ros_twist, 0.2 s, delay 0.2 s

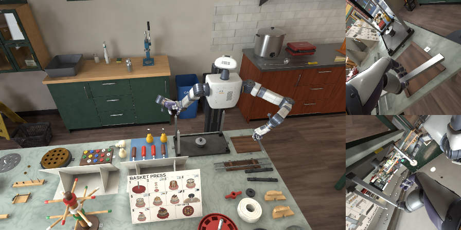R 249 -461 201, 100 2 0, -2 100 -2, 36, tips 15 21 124, 24 72 125, 6 72 125, -10 40 66, -21 39 59. L 506 175 79, 8 4 -100, 11 99 5, 11, tips 15 -33 124, 24 -59 125, 7 -59 125, -10 -42 56, -22 -42 52. Base. Camera 1623 -580 1274, -78 6 -62, 10 99 -3

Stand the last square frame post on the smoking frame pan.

right_twist: {linear: {x: 0.000, y: 0.000, z: 0.000}, angular: {x: 0.00, y: 0.00, z: 0.00}}
right_gripper: {position: 0.036}
right_thumb: {thumb_x: 0.000, thumb_y: 0.000, thumb_z: 0.000}
right_index: {index_x: 0.000, index_y: 0.000, index_z: 0.000}
right_middle: {middle_x: 0.000, middle_y: 0.000, middle_z: 0.000}
right_ring: {ring_x: 0.000, ring_y: 0.000, ring_z: 0.000}
right_little: {little_x: 0.000, little_y: 0.000, little_z: 0.000}
left_twist: {linear: {x: 0.034, y: -0.134, z: 0.088}, angular: {x: 0.03, y: -0.71, z: 0.00}}
left_gripper: {position: 0.000}
left_thumb: {thumb_x: 0.000, thumb_y: 0.000, thumb_z: 0.000}
left_index: {index_x: 0.000, index_y: 0.000, index_z: 0.000}
left_middle: {middle_x: 0.000, middle_y: 0.000, middle_z: 0.000}
left_ring: {ring_x: 0.000, ring_y: 0.000, ring_z: 0.000}
left_little: {little_x: 0.000, little_y: 0.000, little_z: 0.000}
cmd_vel: {linear: {x: 0.000, y: 0.000}, angular: {z: 0.00}}
